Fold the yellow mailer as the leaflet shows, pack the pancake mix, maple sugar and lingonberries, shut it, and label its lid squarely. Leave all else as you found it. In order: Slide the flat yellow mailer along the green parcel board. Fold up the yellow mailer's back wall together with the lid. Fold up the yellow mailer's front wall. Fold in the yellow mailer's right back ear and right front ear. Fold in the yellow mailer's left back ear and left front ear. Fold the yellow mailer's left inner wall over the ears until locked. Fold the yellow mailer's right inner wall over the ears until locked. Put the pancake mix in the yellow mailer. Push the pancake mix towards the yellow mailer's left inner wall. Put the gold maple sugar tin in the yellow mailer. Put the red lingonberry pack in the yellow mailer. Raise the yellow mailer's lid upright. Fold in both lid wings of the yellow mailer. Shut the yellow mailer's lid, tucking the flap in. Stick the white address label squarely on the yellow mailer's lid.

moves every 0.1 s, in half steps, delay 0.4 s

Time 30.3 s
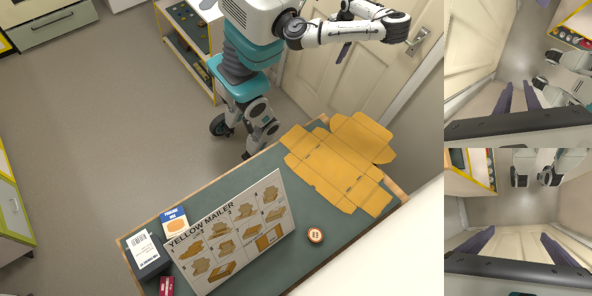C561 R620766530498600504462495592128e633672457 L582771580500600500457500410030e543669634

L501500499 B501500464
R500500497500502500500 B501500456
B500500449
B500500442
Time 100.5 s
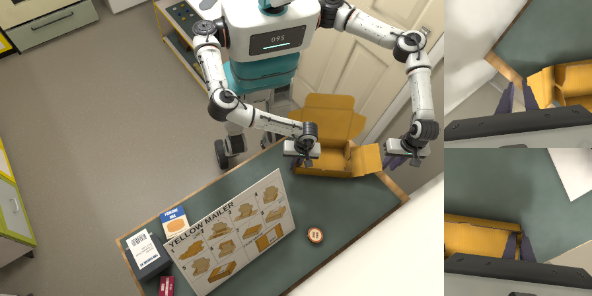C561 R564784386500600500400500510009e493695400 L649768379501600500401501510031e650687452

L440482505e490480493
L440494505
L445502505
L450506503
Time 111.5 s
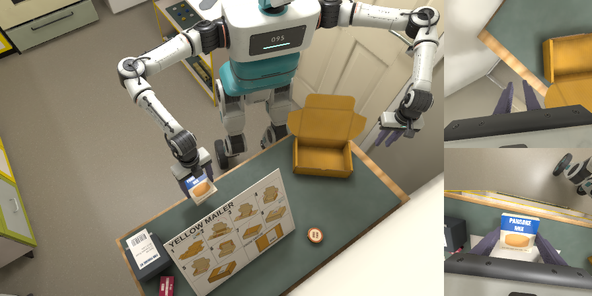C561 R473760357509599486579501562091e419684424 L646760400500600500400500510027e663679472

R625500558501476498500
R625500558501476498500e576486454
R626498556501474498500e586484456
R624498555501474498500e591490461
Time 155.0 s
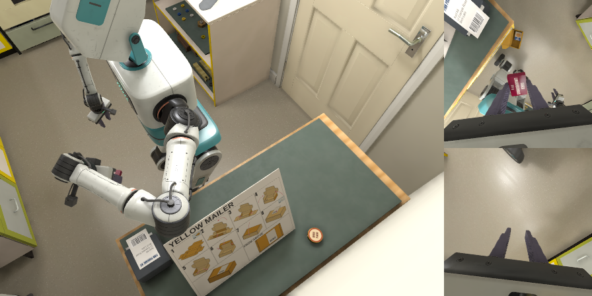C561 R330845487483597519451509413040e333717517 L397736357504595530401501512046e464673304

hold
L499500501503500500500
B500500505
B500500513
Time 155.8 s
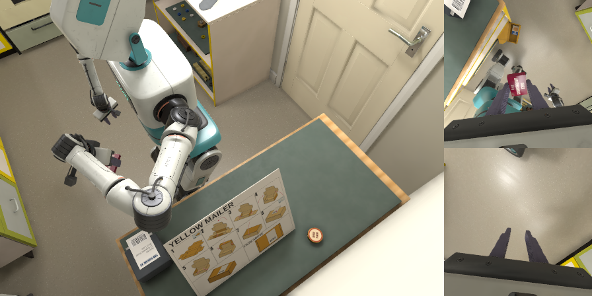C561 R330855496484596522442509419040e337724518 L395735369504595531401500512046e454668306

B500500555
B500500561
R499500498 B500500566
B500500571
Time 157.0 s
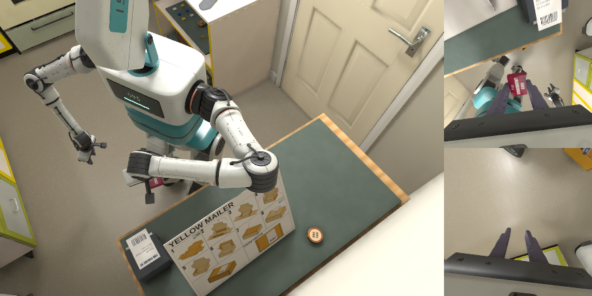C561 R315855431475596511492509401040e310724457 L436735355487595529408500460046e517668329

B500500568
B500500563
B500500557
B500500550
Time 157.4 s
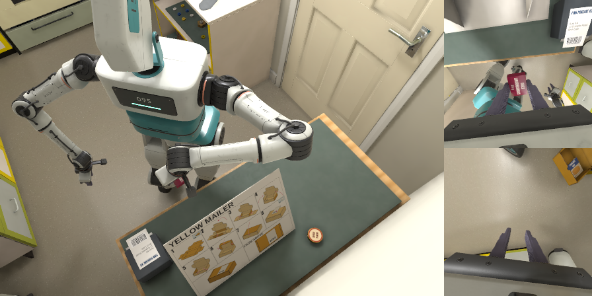C561 R320855401473596505515509402040e309724425 L456735356481595525421500439046e540668351

R500500502 L498500500 B500500542
B500500534
B500500525
B500500516
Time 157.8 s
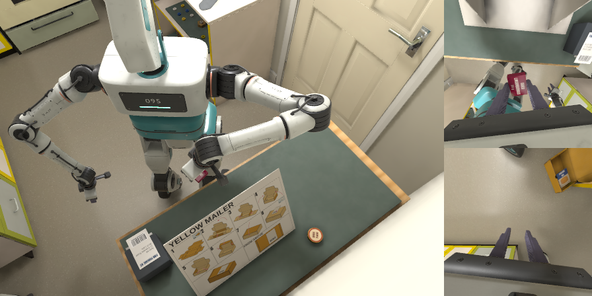C561 R329855379472596499533509406040e314724399 L471735361477595521433500425046e555668372

R498500501 L498500500 B500500508
B498500507
B493500515
B488499528
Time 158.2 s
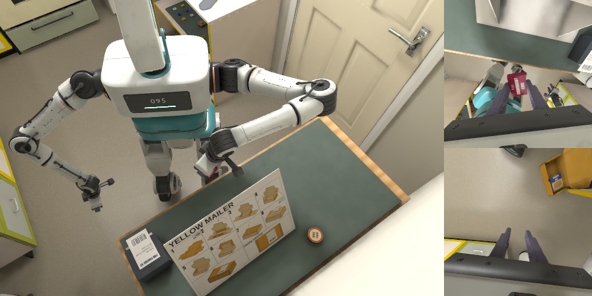C561 R335855369472596497542509410040e319724386 L477735364475595519441500419046e561668385

L503498503 B483499541
R503500499 B478499553
L502500501498500499500 B474499562
L501500503 B472498568
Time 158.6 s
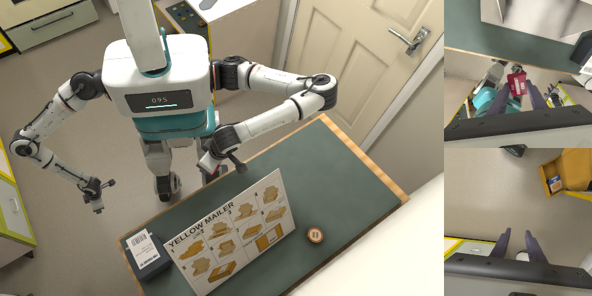C561 R336855368473596496545509411040e320724384 L479736366474595518443500418046e563668390

B470498572
B469498574
R501500498 B470498574
B471498571
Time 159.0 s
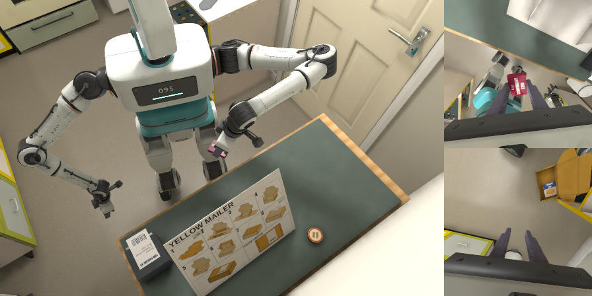C561 R349855361474596491560509420040e329724375 L490735385472595513458500409046e567668418

B473498565
R499500502 B476499558
B480499549
B485499537
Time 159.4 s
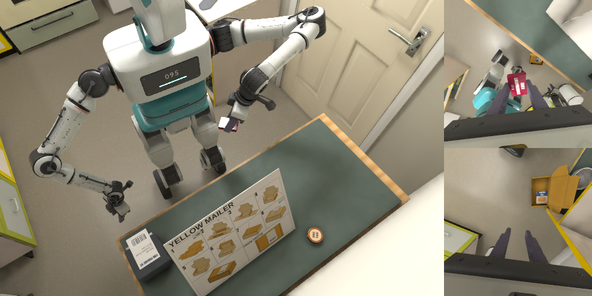C561 R366855355476596485576509436040e343724365 L498735411470595506480500402046e566668460

L500500497 B490500525
R497502500 B495500512
L500500497
hold
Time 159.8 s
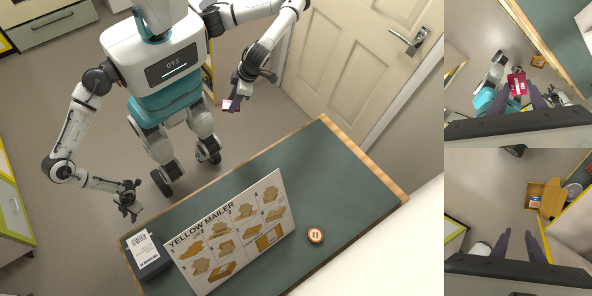C561 R379854354479596482586509450040e356724359 L500735431469595500497499400046e558668493

hold
hold
hold
R500502500 L500502500
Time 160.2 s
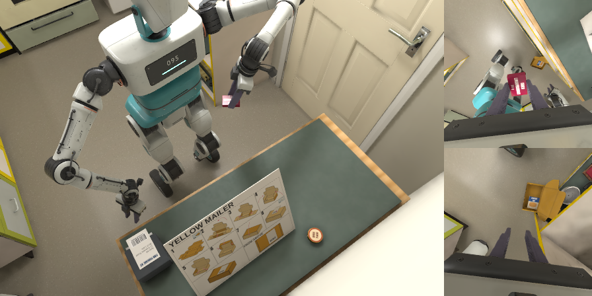C561 R381855354480596481588509452040e359724358 L499735434469595500500500400046e554668501

R500508500e500508500 L500508500e500508500
R500516500e500516500 L500516500e500516500
R500524500e500524500 L500524500e500524500
R500530500e500530500 L500530500e500530500
R501536502e500536500 L500536500e500536500
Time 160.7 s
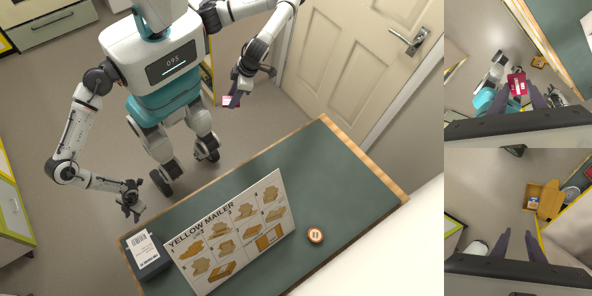C561 R381855354480596481587509452040e359724358 L499735434469595500500500400046e554668501

R500542500e503542500 L500542500e500540500
R500548500e504546502 L500548500e502544499
R500544500e501544502 L500544500e500542500
R502544499e500542500 L500542500e500542500
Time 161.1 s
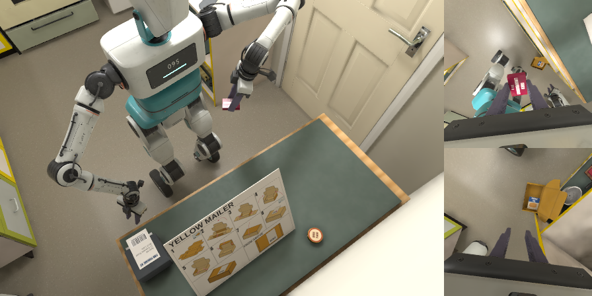C561 R381860354480596481588509452040e359729358 L499741434469595500500500400046e554673501

R500542500e500542500 L500540500e500542500
R500540500e500540500 L502540499e500540500
R500538500e500538500 L502540499e500538500
R499536498e500538500 L500538500e500538500
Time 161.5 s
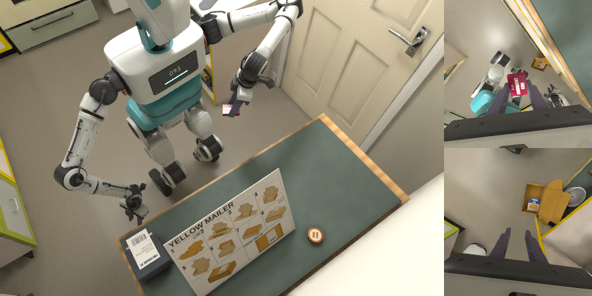C561 R381870354480596481588509452040e360739358 L499751434469595500500500400046e555682501

R500536500e499536498 L500536500e500538500
R500540500e500540500 L500538500e500540500
R500540500e500540500 L500538500e500538500
R500538500e500538500 L500538500e500538500
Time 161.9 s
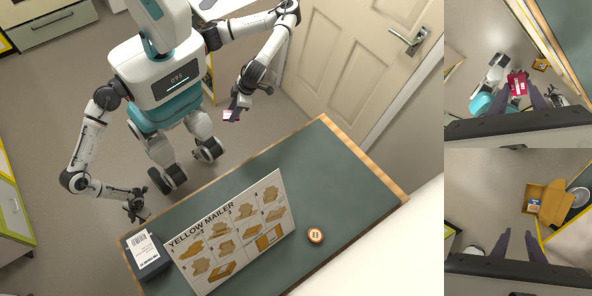C561 R381878354480596481588509452040e360748358 L499759434469595500500500400046e555691501

R500536500e500538500 L500538500e500538500
R500538500e500538500 L500538500e500538500
R500538500e500538500 L500538500e500538500
R500538500e500538500 L500538500e500538500
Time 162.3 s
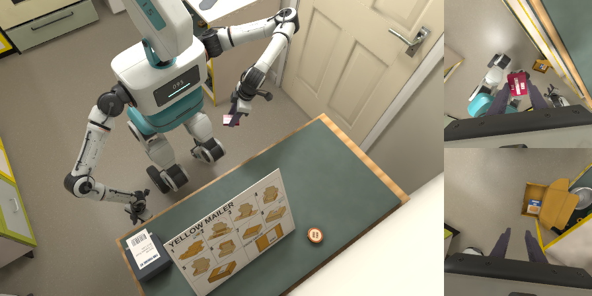C561 R381888354480596481588509452040e360757358 L499768434469595500500500400046e555700501

R500538500e500538500 L500538500e500538500
R500538500e500538500 L500538500e500538500
R500538500e500538500 L500538500e500538500
R500538500e500538500 L500536500e500538500
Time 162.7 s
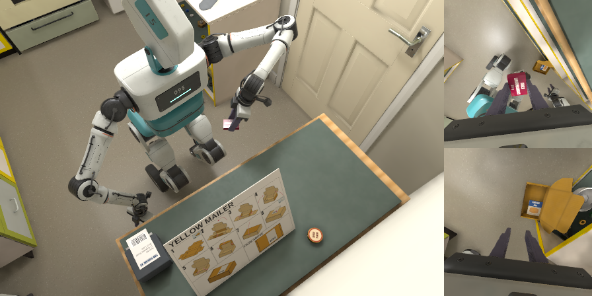C561 R381896354480596481588509452040e360765358 L499777434469595500500500400046e555708501

R500536500e500538500 L500536500e500538500
R500536500e499536498 L500536500e500536500
R500538500e500540500 L500540500e500538500
R500538500e498540501 L500538500e500538500
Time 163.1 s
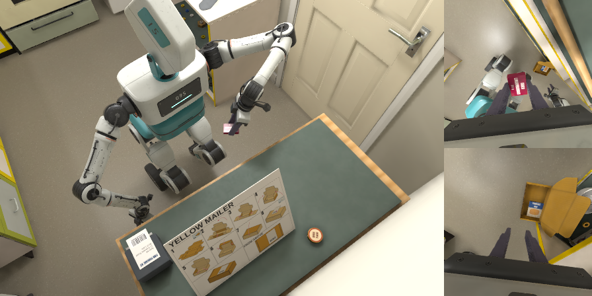C561 R381905354480596481588509452040e360773358 L499785434469595500500500400046e555717501

R500538500e500540500 L500538500e500538500
R500540500e500540500 L500538500e500540500
R500540500e500540500 L500538500e500540500
R500540500e500540500 L500540500e500540500
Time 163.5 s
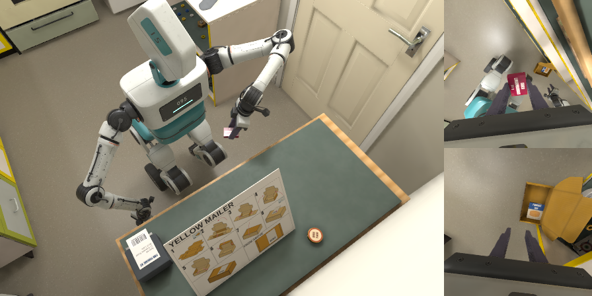C561 R381913354480596481587509452040e360782358 L499793434469595500500500400046e555725501

R500540500e500540500 L500540500e500540500
R500538500e500538500 L500540500e500540500
R500538500e500538500 L500538500e500538500
R500538500e500538500 L500538500e500538500
